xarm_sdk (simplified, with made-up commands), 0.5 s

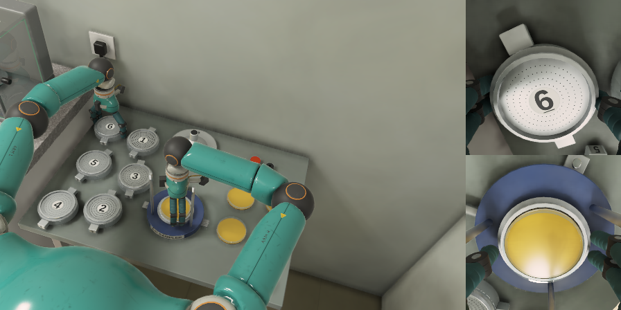R 457 -5 48, 1 2 -100, -88 -47 -1, 94, tips 0 -56 146, 12 56 147, -12 55 147. L 682 333 19, 0 -1 -100, -25 -97 1, 97, tips 0 59 146, 12 -55 147, -12 -55 147. Base. Camera -141 -252 999, 66 12 -74, 31 -94 12
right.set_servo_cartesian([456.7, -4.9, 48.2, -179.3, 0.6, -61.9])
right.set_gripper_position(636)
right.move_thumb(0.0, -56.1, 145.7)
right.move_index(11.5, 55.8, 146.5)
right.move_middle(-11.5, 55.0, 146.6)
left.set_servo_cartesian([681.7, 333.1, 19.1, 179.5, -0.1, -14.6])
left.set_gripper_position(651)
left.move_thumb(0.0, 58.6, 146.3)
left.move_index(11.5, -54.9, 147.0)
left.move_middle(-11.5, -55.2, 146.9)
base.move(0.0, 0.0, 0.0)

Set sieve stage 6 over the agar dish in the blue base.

right.set_servo_cartesian([456.7, -4.9, 63.6, -179.2, 0.7, -61.9])
right.set_gripper_position(649)
right.move_thumb(0.0, -57.2, 145.6)
right.move_index(11.5, 56.2, 146.5)
right.move_middle(-11.5, 56.8, 146.5)
left.set_servo_cartesian([681.7, 333.4, 30.9, 179.6, -0.1, -14.6])
left.set_gripper_position(547)
left.move_thumb(0.0, 21.3, 143.3)
left.move_index(11.5, -25.8, 145.0)
left.move_middle(-11.5, -25.7, 144.9)
base.move(-0.2, 0.2, 0.0)
